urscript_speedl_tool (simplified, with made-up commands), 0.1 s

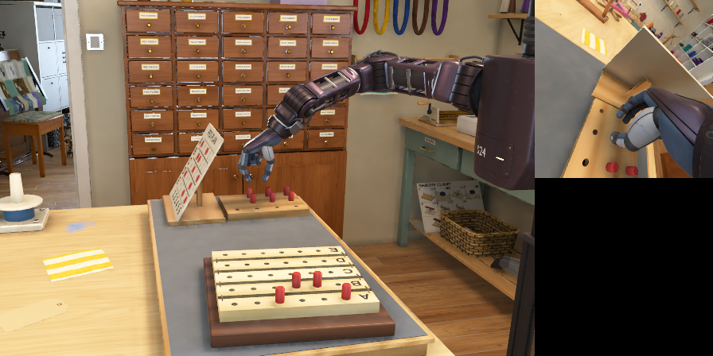R -19 352 1275, 1 100 0, -100 1 5, 22, tips 13 22 104, 20 57 105, 5 57 105, -8 34 55, -18 33 50. Base. Camera 480, 0 27 96, 100 -2 0

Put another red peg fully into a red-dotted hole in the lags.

speedl(in_tool([-0.055, 0.016, 0.080, -0.03, 0.02, 0.01]), a=5)
rq_move(185)
set_thumb([0.000, 0.000, 0.000])
set_index([0.000, 0.000, 0.000])
set_middle([0.000, 0.000, 0.000])
set_ring([0.000, 0.000, 0.000])
set_little([0.000, 0.000, 0.000])
set_base([0.000, 0.000, 0.00])
